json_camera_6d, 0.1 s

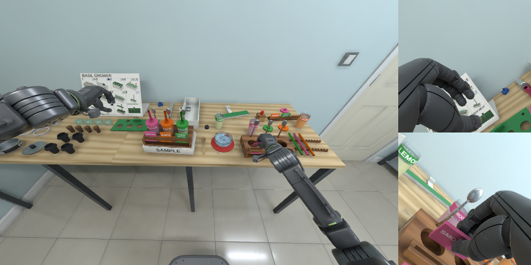R 298 54 656, 10 29 95, 4 -96 28, 1, tips 12 32 105, 19 45 106, 5 46 105, -9 36 47, -18 35 43. L -319 -98 474, 1 27 96, 1 96 -27, 20, tips 12 -23 105, 20 -56 105, 5 -56 105, -8 -34 56, -18 -33 50. Base. Head 0 43. Camera 600, 0 -73 -68
{"right": {"position": [0.298, 0.054, 0.656], "rotation": [-0.994, -0.007, 0.111, 0.039, -0.958, 0.284], "gripper": 0.001, "thumb": [0.012, 0.032, 0.105], "index": [0.019, 0.045, 0.106], "middle": [0.005, 0.046, 0.105], "ring": [-0.009, 0.036, 0.047], "little": [-0.018, 0.035, 0.043]}, "left": {"position": [-0.319, -0.098, 0.474], "rotation": [1.000, -0.009, -0.004, 0.007, 0.962, -0.271], "gripper": 0.020, "thumb": [0.012, -0.023, 0.105], "index": [0.020, -0.056, 0.105], "middle": [0.005, -0.056, 0.105], "ring": [-0.008, -0.034, 0.056], "little": [-0.018, -0.033, 0.050]}, "base": [0.000, 0.000, 0.000], "head": [0.002, 0.750]}

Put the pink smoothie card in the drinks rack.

{"right": {"position": [0.298, 0.066, 0.661], "rotation": [-0.988, -0.028, 0.153, 0.053, -0.985, 0.164], "gripper": 0.000, "thumb": [0.014, 0.043, 0.102], "index": [0.018, 0.038, 0.103], "middle": [0.004, 0.042, 0.103], "ring": [-0.009, 0.035, 0.047], "little": [-0.018, 0.035, 0.043]}, "left": {"position": [-0.319, -0.098, 0.474], "rotation": [1.000, -0.009, -0.004, 0.007, 0.962, -0.272], "gripper": 0.021, "thumb": [0.012, -0.023, 0.105], "index": [0.020, -0.056, 0.105], "middle": [0.005, -0.056, 0.105], "ring": [-0.008, -0.034, 0.056], "little": [-0.017, -0.032, 0.049]}, "base": [0.000, 0.000, 0.000], "head": [0.003, 0.750]}
